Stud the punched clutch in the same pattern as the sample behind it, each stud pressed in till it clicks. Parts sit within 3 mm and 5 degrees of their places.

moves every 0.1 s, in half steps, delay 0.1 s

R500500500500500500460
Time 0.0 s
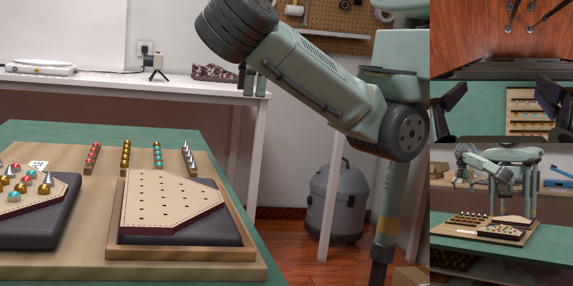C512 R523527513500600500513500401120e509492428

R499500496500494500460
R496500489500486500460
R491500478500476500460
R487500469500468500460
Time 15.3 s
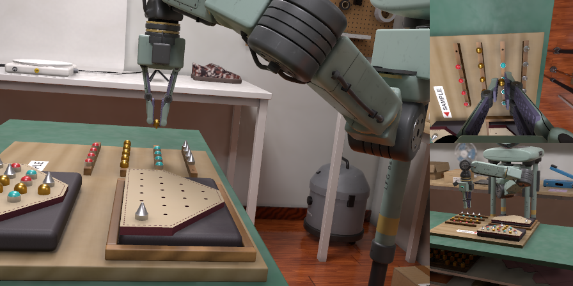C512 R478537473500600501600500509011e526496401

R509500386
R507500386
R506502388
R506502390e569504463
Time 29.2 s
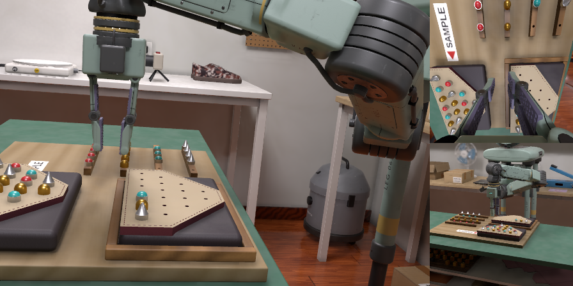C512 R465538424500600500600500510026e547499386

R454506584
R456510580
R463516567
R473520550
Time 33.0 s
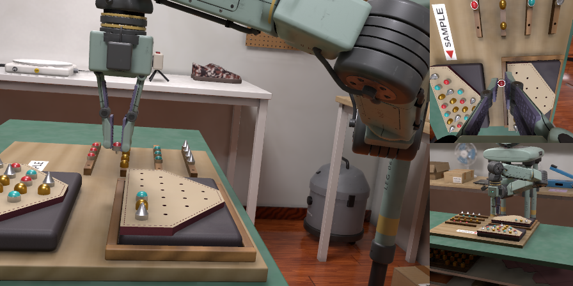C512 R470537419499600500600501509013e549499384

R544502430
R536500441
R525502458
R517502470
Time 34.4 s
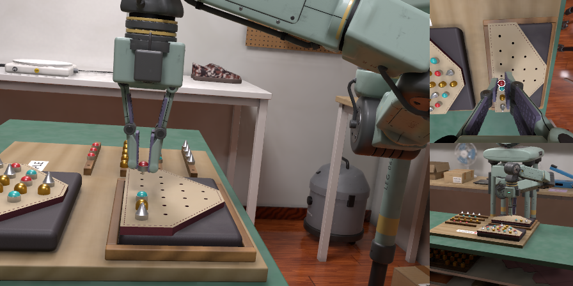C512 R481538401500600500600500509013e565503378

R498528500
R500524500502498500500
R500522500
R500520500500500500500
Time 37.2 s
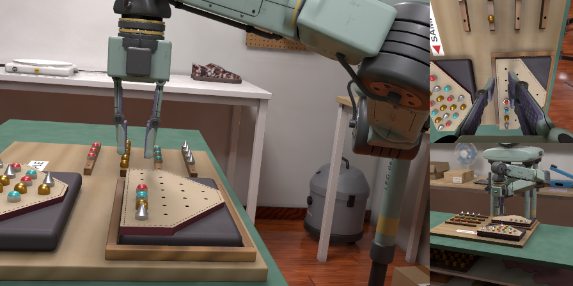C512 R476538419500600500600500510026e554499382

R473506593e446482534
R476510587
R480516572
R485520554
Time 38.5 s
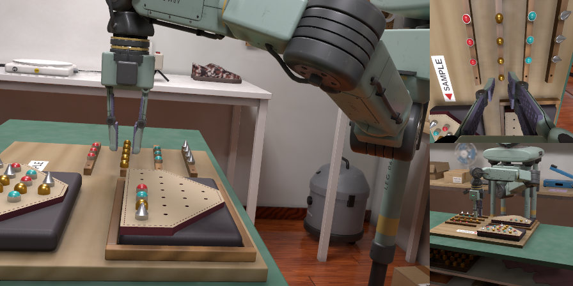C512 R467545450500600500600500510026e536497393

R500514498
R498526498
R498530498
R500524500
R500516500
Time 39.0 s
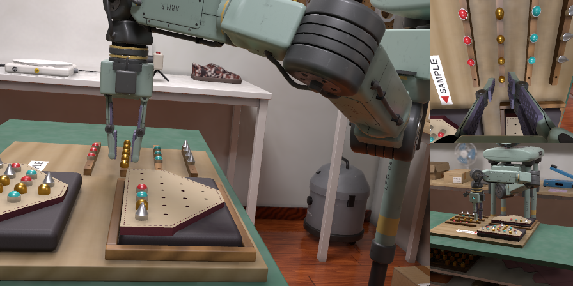C512 R467549450500600500600500510026e535499392

R500508500500500500474
R500504500
hold
R500502500
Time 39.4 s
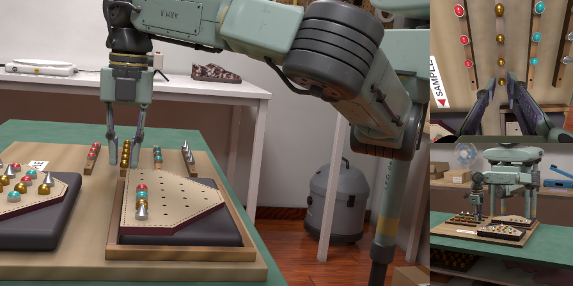C512 R467551450500600500600500510019e535500391

hold
hold
R500488500
R500474500
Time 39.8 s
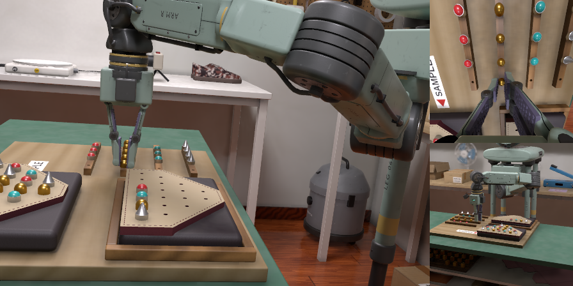C512 R467552450500600500600500510011e535500391

R503456492
R507446481
R514446454
R522456429
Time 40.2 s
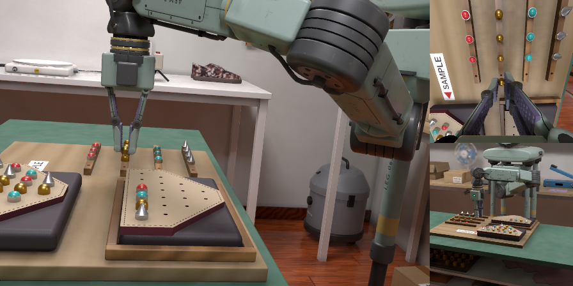C512 R467545449500600500600500509011e537497392

R529474408
R533488400
R532498402
R529500410
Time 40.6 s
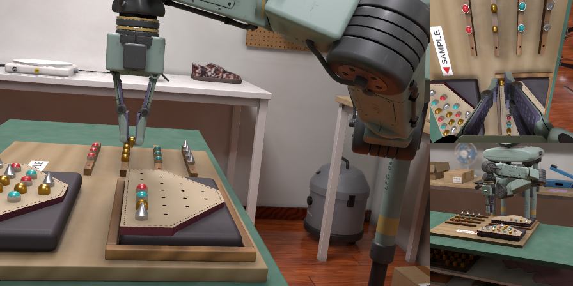C512 R472537433500600500600500510011e549497385

R525502423
R521502435
R514502452
R509502469
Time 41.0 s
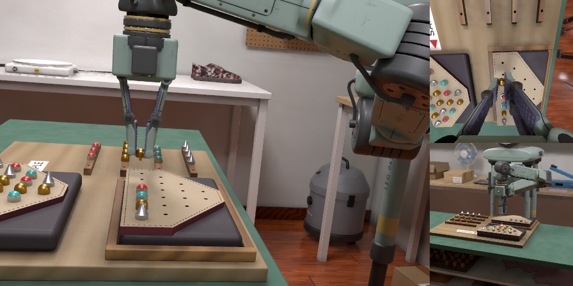C512 R479537414500600500600500510011e559500380

R505504483
R504504488
hold
hold
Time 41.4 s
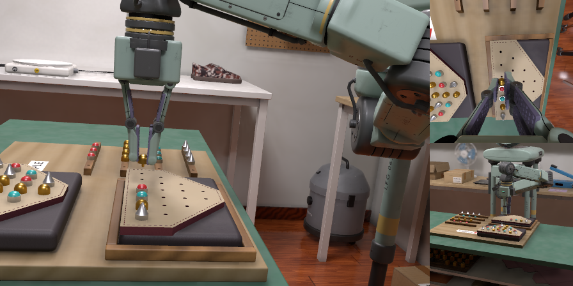C512 R480538409500600500600500510011e562501379

hold
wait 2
R498514500
R498528500
R498534500
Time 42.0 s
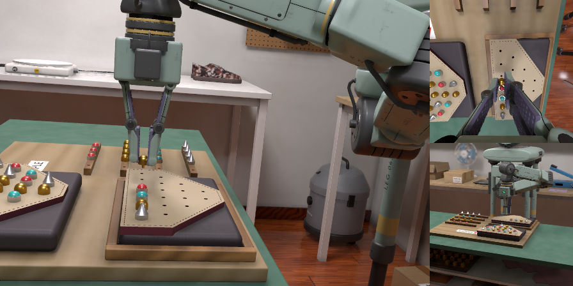C512 R480538409500600500600500510011e562501379

R500528500
R502524500
R500520500
R500520500
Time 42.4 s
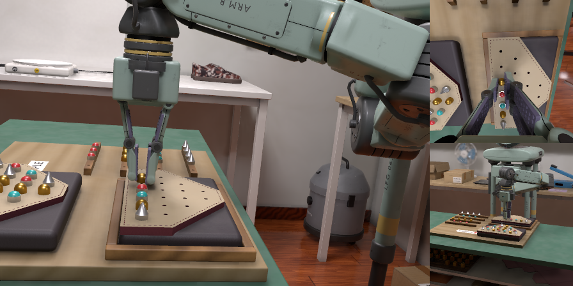C512 R480545409500600500600500510011e562504378

R500522500
R500526500
R500532500
hold
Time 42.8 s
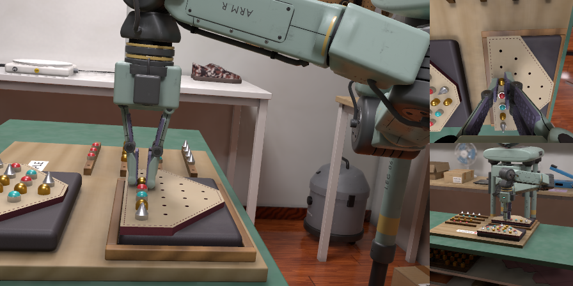C512 R480546408499600500600501510011e563505378

hold
hold
R500516500
R500502500502500498510
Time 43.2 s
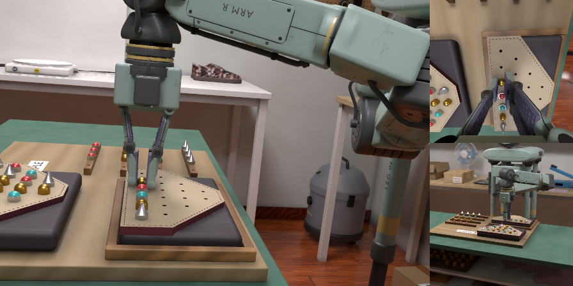C512 R480546409499600500600501510011e563505377

R500500500500500498506
hold
R500498502500500500500
hold
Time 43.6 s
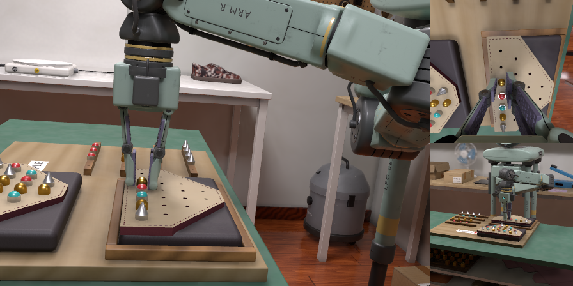C512 R480546409500600500600500510017e563505378

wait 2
R500488500
R500474502
R500464514
R501464533500500500509
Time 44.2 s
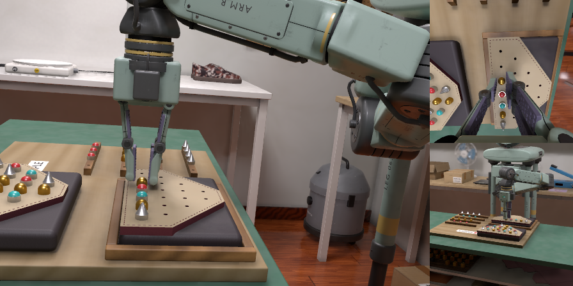C512 R480545409500600500600500510017e562504378

R500476561
R500488583
R502498598
R502500602
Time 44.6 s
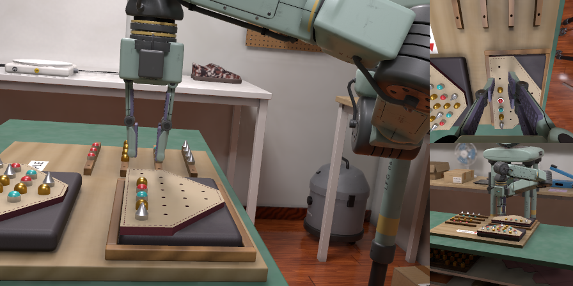C512 R480538420500600500600500510026e558500381

R501500606
R501500604e454474531
R502504600e456476531
R501510593
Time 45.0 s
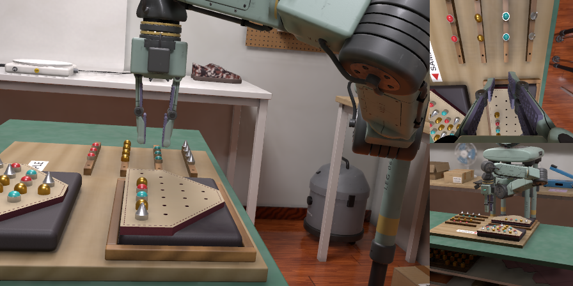C512 R480538442500600500600500510026e549495386

R502516575e456502523
R500520559e453528513
R501524541e463532506
R500522524
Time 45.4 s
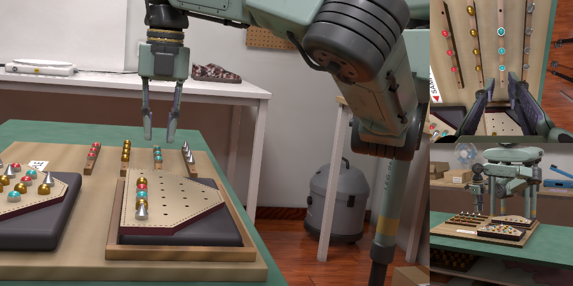C512 R481541457500600500600500510026e540495391

R500516510
R501510504
R500506502
hold
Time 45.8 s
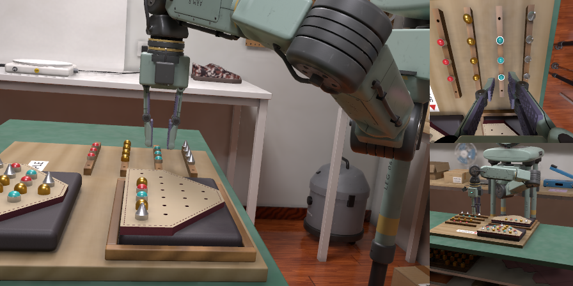C512 R481545462500600500600500510026e537498392

hold
hold
hold
R500514500
R498526500
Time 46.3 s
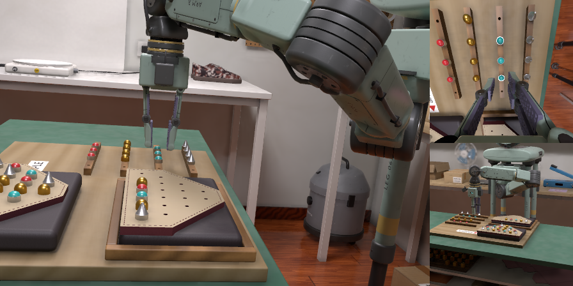C512 R481545462500600500600500510026e537498392

R498528500
R500524500
R502516500
R500510500500500500474
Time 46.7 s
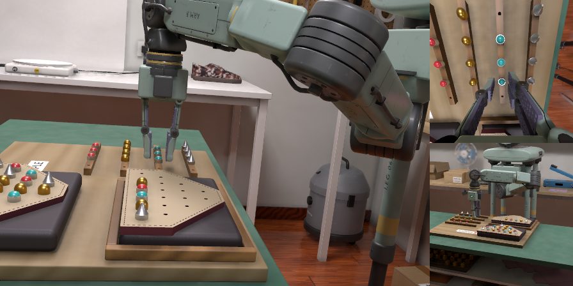C512 R480550462500600500600500510026e536500391

hold
R500502500
hold
hold
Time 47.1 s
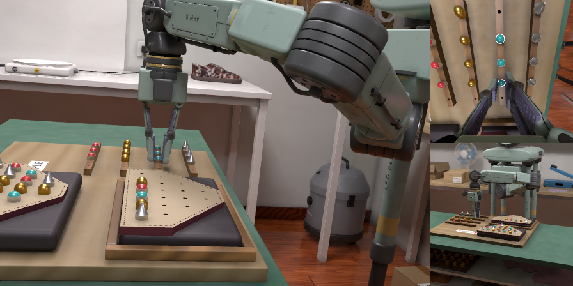C512 R481551462500600500600500510014e536500391

hold
hold
R500488500
R498472498
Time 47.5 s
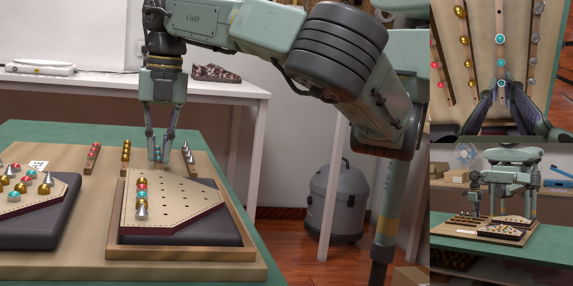C512 R481551462500600500600500510013e536501391

R500454490
R500446476
R499446447
R497456420
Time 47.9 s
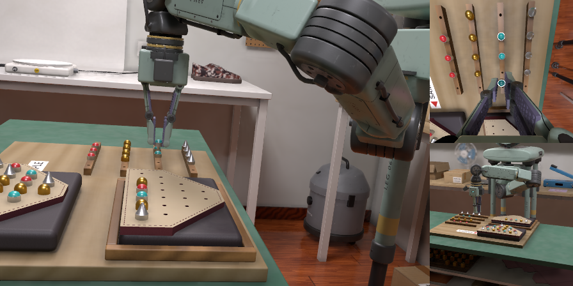C512 R480542458500600500600500510013e538497391

R497474398
R496490390
R497500394
R496502400
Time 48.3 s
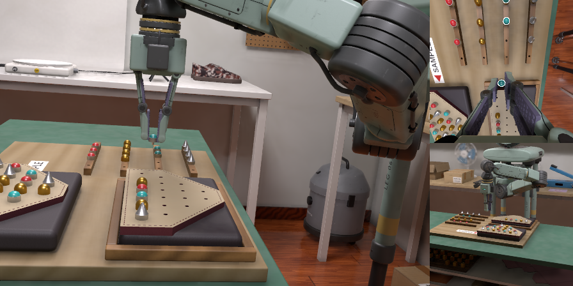C512 R480537440500600501600500510013e548499385

R498502415
R498502429
R498502449
R500504465e518488499
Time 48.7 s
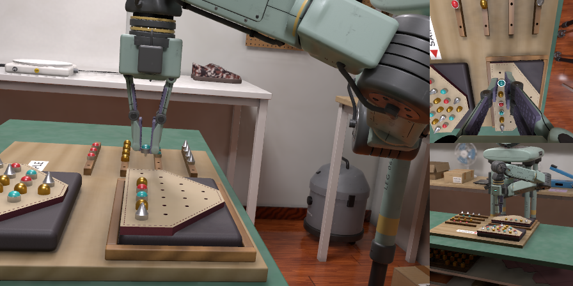C512 R479537420500600501600500510013e555503380

R500504478e518478503
R500502488e513478504
Re506488503
hold
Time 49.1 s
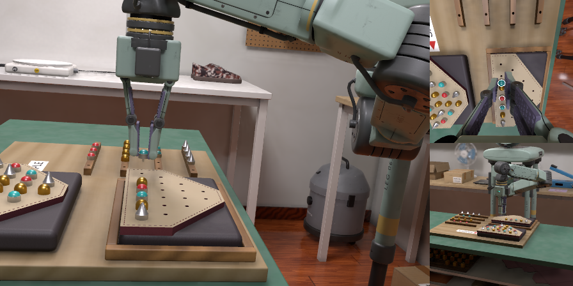C512 R479538416500600500600500510013e559500380

hold
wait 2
R498514500
R498528500
R500534498
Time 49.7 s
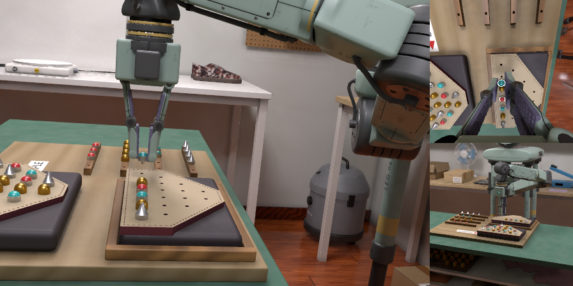C512 R479540416500600500600500510013e559500380

R500530500
R500524500
R500520500
R500518500
